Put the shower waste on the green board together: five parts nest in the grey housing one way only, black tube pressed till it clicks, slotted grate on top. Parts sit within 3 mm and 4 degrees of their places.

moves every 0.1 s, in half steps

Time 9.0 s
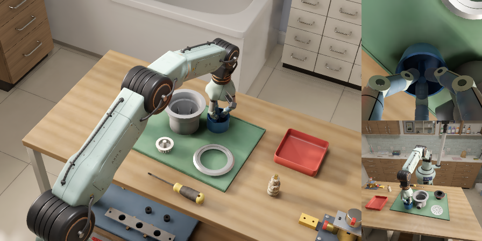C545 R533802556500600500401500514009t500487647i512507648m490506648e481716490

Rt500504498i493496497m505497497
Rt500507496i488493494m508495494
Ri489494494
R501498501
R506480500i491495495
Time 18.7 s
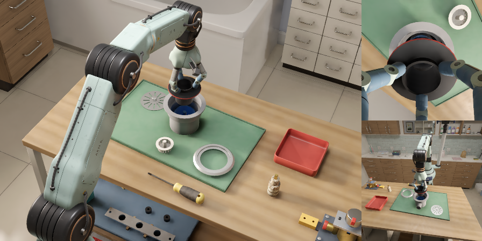C545 R505771557500600500401500514050t500467646i530517646m472516646e463693483

hold
hold
R501524501
R501550501
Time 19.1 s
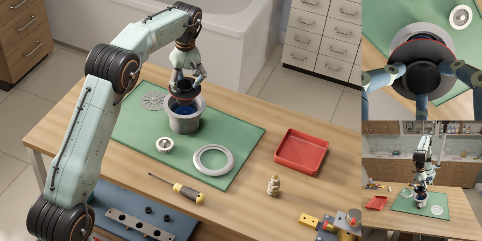C545 R505773557500600500401500514050t500467646i530517646m472516646e463693483

R501566501
R500570500
R500566500
R500558500
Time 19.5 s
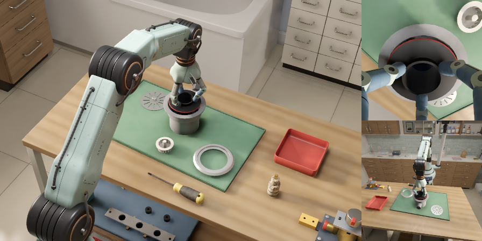C545 R505787557500600500401500514050t500467646i530517646m473516646e464697486

R500538500
R499522499
R500510500
hold
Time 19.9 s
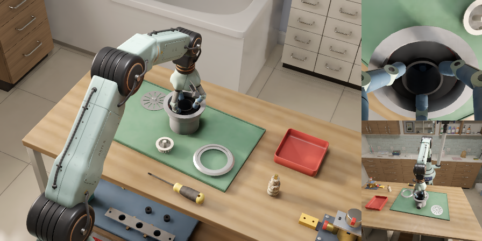C545 R505793557500600500401500514050t500467646i530517646m473516646e465698487

Ri484489493m514492495
hold
Rt500510497i488492496m510494497
R500496500t500503499i496497499m504498499
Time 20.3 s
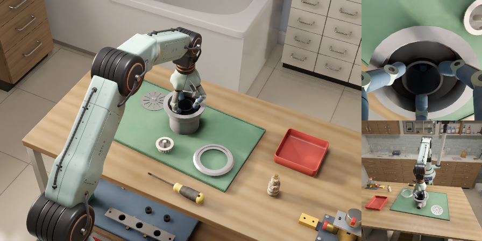C545 R505793557500600500401500514050t500467646i530517646m472516646e465699487

R500492500t500499500i501501500m499501500
R500486500t500497500i503502500m498502500
R500482500t500497500m498502500
R500484500
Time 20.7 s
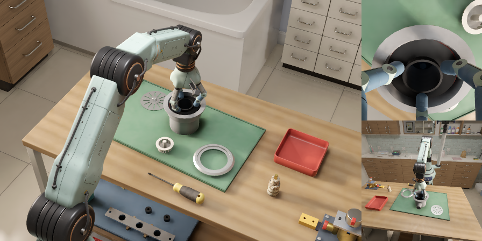C545 R505791557500600500401500514056t500464646i533518646m470517646e465698486

R499492499m498501500
hold
Ri499500500m498501500
hold
hold
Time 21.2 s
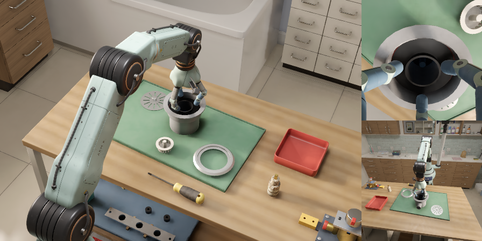C545 R505790557500600500401500514058t500463646i533519646m468519646e464697486

Rt500510500i490495500m509494500
Rt500509498i489493497m512493497
Rt500503500i497498500m503498500
R500498500t500503500i497498500m503498500
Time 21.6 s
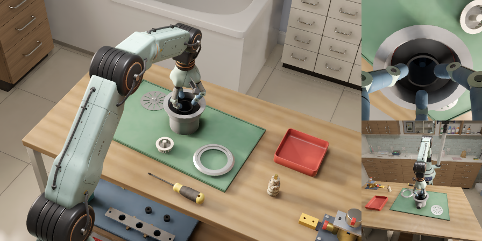C545 R505790557500600500401500514042t500470646i525514645m475514645e464697486

Rt500513496i484491494m515491494
Rt500503501i498499501m502499501
Rt500510497i488493495m512493495
Rt500495502i507504503m493504503
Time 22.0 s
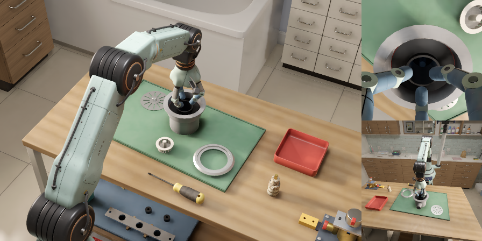C545 R505789557500600500401500514022t500479644i516509643m484509643e464697486

R500506500
R500516500t500494502
R499520499
R500520500m499501501
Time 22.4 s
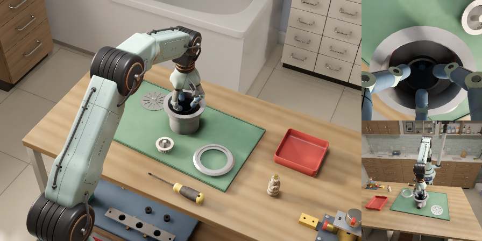C545 R505792557500600500401500514036t500474646i523513646m478513646e465698486

R500518500
R499522499
R500524497i501501501m498501502
R500524497i500500501m499500501
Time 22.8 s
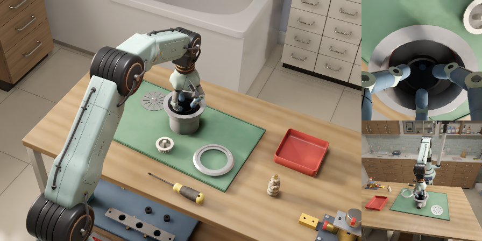C545 R505793557500600501401500514035t500474646i522512646m478512645e465698486

Rt500506499i493496498m506496499
Rt500512496i486492494m513492495
Rt500515494i483490491m517490492
R496506498t500511496i489494494m511494495
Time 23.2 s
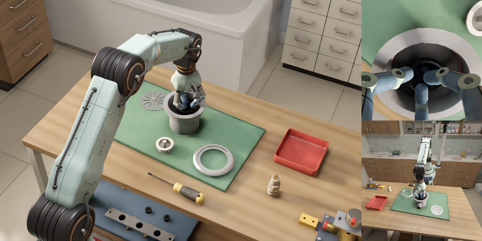C545 R506793557501600501401501514010t500479644i508504639m491505639e465698486

R492478500497498503500t500503499i502501501m498501501
R482456484t500495502i515509507m486508507
R469448455501496501500t500491503i517510507m483510507
R457468431501496501500t500491503i513508505
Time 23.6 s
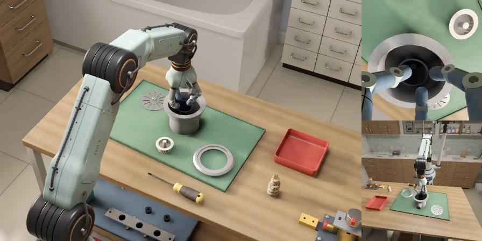C545 R501785551500600501401500511032t500474646i520512645m479512645e462692482

R448502418499496501500
R448534418499496501500
R454556428499496501500
R465562445499496501500
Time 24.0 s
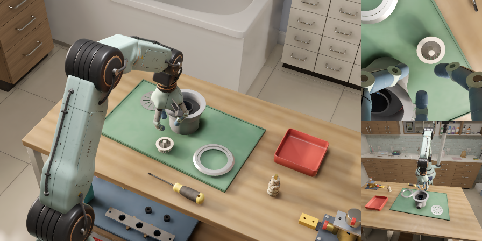C545 R491793534500600500400500508040t500472647i524514646m475514646e455681472

R481556468499496499500
R492540486499496499500
R497518497
hold
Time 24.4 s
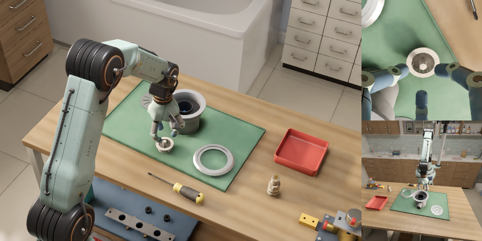C545 R489800531500600500400500506040t500472647i524514646m475514646e455682472

hold
R502520496t500505500i496498500m504498500
R502538493
R502538496t500505500i496497500m504498500
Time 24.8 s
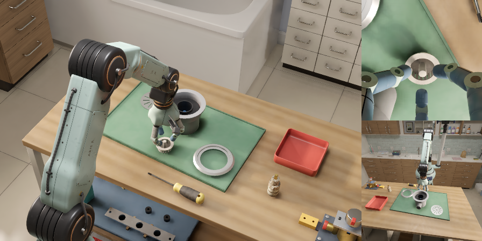C545 R489805530500600500400500506033t500476647i521513647m478513646e456683474

R501526499t500505500i496497500m504498500
R500512500i496498500m504498500
Rt500504499i494497498m506497498
R500500500t500515493i481489490m519489490
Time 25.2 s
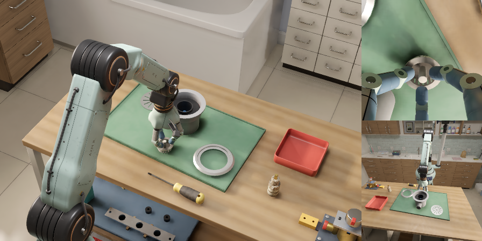C545 R489808530500600500400500506022t500481646i516509646m484510645e457685476

Rt500500501i500500501m501499500
Rt500501502i500500503m499500503
Rt500496502i504503503m495503503
Rt500504499i495497498m504498499
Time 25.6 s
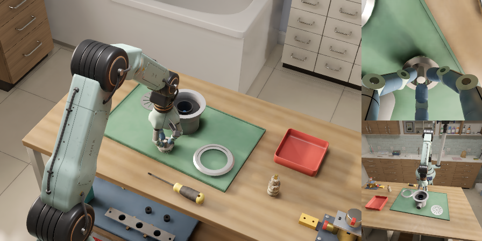C545 R489808530500600500400500506016t500483646i513508646m486508646e457685476

Rt500509496i489494494m511494495
Rt500504501i497498501m502499501
Rt500498501i503502502m497502502
Rt500500499i499499499m500499499
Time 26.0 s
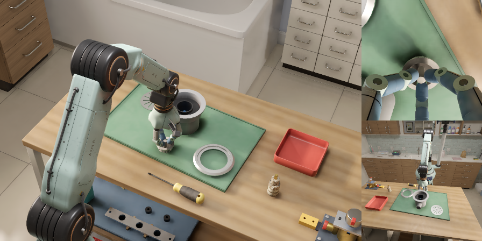C545 R489808530500600500400500506011t500486646i511507646m488507646e457685476

Rt500504497i494496495m506496496
R500498500t500509496i489494494m511494494
R499482499i491495496m509495496
R497460494
